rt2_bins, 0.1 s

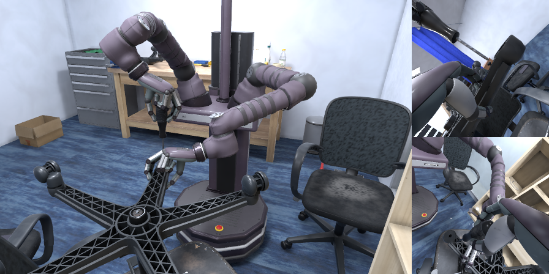R 646 -12 1072, 0 0 -100, -41 91 0, 28, tips 16 19 140, 24 61 141, 7 63 141, -9 37 57, -23 36 52. L 723 2 884, 46 -45 -77, -19 80 -57, 44, tips 15 -9 140, 24 -66 142, 6 -70 141, -9 -36 58, -23 -36 52. Camera 1365 404 1370, -86 -32 -41, -34 94 0

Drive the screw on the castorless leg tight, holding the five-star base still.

0 128 128 128 128 128 128 227 128 128 128 128 128 128 128 128 128 128 128 128 128 128 128 128 128 128 128 128 128 190 128 128 128 128 128 128 128 128 128 128 128 128 128 128 128
